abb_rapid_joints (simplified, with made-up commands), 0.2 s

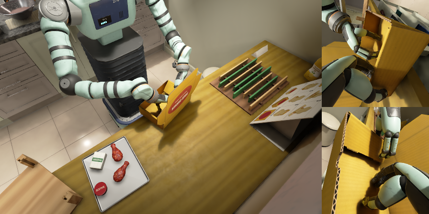R joints 59 31 -49 83 76 -63 4, 565 -20 761, 8 0 -100, 45 89 4, 34, tips 13 16 105, 18 63 105, 3 63 105. L joints 32 19 -18 102 52 -72 -27, 568 97 783, 53 9 -84, -34 94 -11, 32, tips 12 -19 104, 17 -66 105, 3 -63 105. Torso joints 187. Base. Camera 940 -304 1445, -47 33 -82, 60 80 -3
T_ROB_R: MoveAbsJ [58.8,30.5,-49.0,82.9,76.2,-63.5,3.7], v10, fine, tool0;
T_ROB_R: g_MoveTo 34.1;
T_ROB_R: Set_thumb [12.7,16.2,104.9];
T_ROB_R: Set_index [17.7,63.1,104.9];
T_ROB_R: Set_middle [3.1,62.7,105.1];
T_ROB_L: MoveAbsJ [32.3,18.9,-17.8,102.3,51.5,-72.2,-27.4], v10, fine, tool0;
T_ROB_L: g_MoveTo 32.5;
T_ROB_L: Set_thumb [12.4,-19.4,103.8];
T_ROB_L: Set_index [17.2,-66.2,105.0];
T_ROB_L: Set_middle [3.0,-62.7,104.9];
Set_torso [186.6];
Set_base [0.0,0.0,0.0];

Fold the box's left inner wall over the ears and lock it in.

T_ROB_R: MoveAbsJ [57.6,30.2,-48.9,82.1,75.5,-61.6,1.8], v30, fine, tool0;
T_ROB_R: g_MoveTo 37.9;
T_ROB_R: Set_thumb [17.8,12.9,105.0];
T_ROB_R: Set_index [17.6,62.4,104.9];
T_ROB_R: Set_middle [3.1,62.8,104.9];
T_ROB_L: MoveAbsJ [32.7,18.8,-18.6,101.9,49.7,-72.8,-27.4], v30, fine, tool0;
T_ROB_L: g_MoveTo 28.8;
T_ROB_L: Set_thumb [13.4,-21.6,103.8];
T_ROB_L: Set_index [17.3,-64.9,105.0];
T_ROB_L: Set_middle [3.1,-61.5,105.0];
Set_torso [185.8];
Set_base [0.0,0.1,0.0];
